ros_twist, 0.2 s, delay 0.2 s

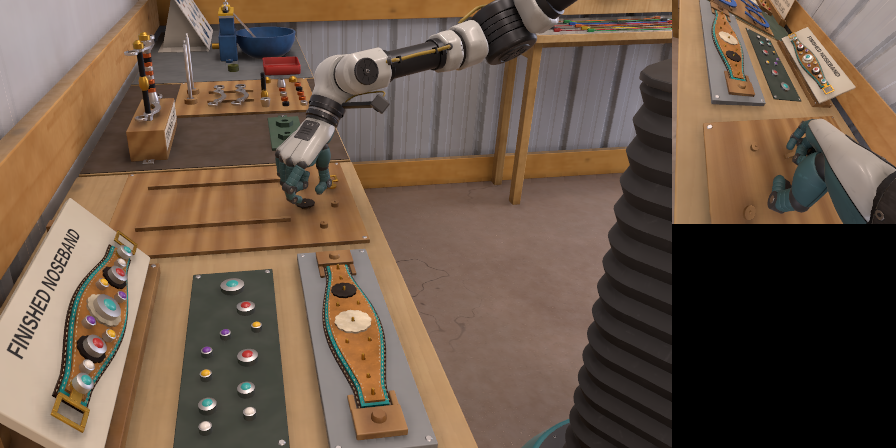R 440 -533 33, 3 1 -100, 98 22 4, 26, tips 17 18 107, 16 75 108, 6 44 74, -10 40 66, -22 40 59. Base. Camera 1049 259 498, -58 -68 -46, -76 65 0

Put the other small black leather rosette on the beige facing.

twist: {linear: {x: -0.009, y: -0.018, z: 0.000}, angular: {x: 0.00, y: 0.00, z: 0.00}}
gripper: {position: 0.026}
thumb: {thumb_x: 0.000, thumb_y: 0.000, thumb_z: 0.000}
index: {index_x: 0.000, index_y: 0.000, index_z: 0.000}
middle: {middle_x: 0.000, middle_y: 0.000, middle_z: 0.000}
ring: {ring_x: 0.000, ring_y: 0.000, ring_z: 0.000}
little: {little_x: 0.000, little_y: 0.000, little_z: 0.000}
cmd_vel: {linear: {x: 0.000, y: 0.000}, angular: {z: 0.00}}
